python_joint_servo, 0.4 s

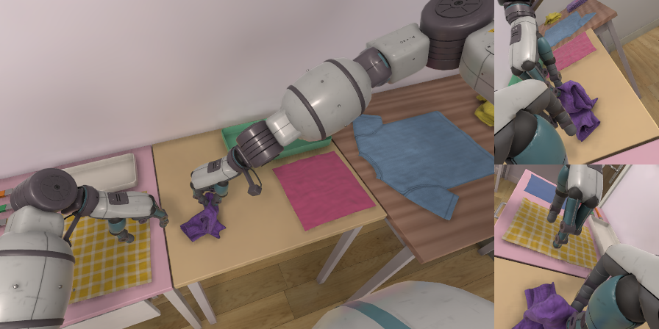R joints 119 10 -115 105 53 -34 53, 576 264 99, 2 5 -100, 41 91 5, 0, tips 21 51 154, 25 74 155, 9 56 79. L joints 28 61 1 105 98 -86 -66, 541 445 108, 0 -1 -100, -16 99 -1, 42, tips 21 -15 153, 22 -101 155, 9 -54 93. Torso joints 463. Base. Camera 156 299 751, 60 -20 -77, -33 -95 -1
right.servo_j([2.071, 0.177, -2.015, 1.837, 0.924, -0.587, 0.920])
right.gripper.move(0.000)
right.move_thumb(0.021, 0.051, 0.154)
right.move_index(0.025, 0.074, 0.155)
right.move_middle(0.009, 0.056, 0.079)
left.servo_j([0.481, 1.072, 0.023, 1.841, 1.708, -1.498, -1.145])
left.gripper.move(0.042)
left.move_thumb(0.021, -0.015, 0.153)
left.move_index(0.022, -0.101, 0.155)
left.move_middle(0.009, -0.054, 0.093)
torso.move(0.463)
base.move(0.000, 0.000, 0.000)

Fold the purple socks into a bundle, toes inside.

right.servo_j([1.724, 0.458, -1.865, 2.003, 0.300, -0.546, 1.068])
right.move_thumb(0.024, 0.068, 0.147)
right.move_index(0.027, 0.057, 0.149)
left.servo_j([0.480, 1.072, 0.023, 1.840, 1.708, -1.499, -1.147])
